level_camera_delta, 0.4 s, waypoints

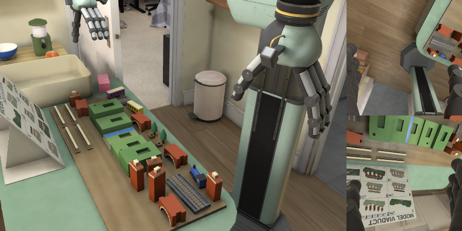R -276 374 1086, 12 94 -32, 72 -31 -63, 126, tips 0 -75 145, 23 74 147, 0 74 147, -23 74 147. L 181 284 492, 0 100 0, -76 0 65, 126, tips 0 76 145, 23 -74 147, 0 -74 147, -23 -74 147. Base. Camera 729, 1 53 85, 100 -2 0

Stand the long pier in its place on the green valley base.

R553592395470478489500 L500500500500500500500 B500500500
